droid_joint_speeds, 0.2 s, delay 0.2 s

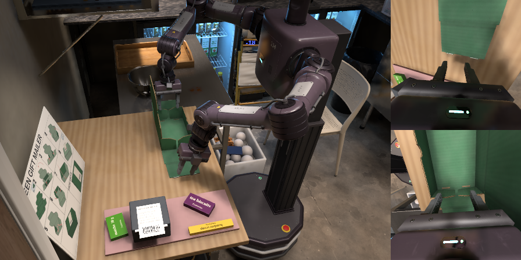R joints 97 37 -110 95 -69 7 57, 500 -150 82, 1 10 -99, 100 1 1, 70. L joints 98 50 -120 109 -56 -17 55, 500 222 46, 31 0 -95, -95 0 -31, 42. Torso joints 777. Base. Camera 679 1021 955, -19 -73 -65, -97 23 3

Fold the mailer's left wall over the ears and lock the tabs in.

[0.00, 0.00, 0.00, 0.00, 0.00, 0.00, 0.00, 0.36, -0.17, -0.07, -0.02, -0.08, 0.14, -0.10, 0.00, 0.62, 0.000, 0.000, 0.000, 0.00]
